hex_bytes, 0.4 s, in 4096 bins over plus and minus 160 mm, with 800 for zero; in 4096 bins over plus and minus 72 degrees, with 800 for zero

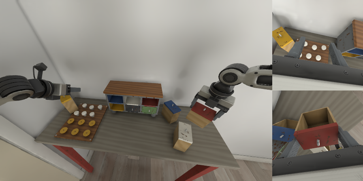R 323 356 290, 0 100 7, 71 5 -70, 90. L -334 291 382, 9 62 78, 99 0 -12, 62. Base. Camera 531, 0 62 79, 100 0 0

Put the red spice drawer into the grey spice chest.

42E60E640820A9665E45D8008008008008008006EC800800800
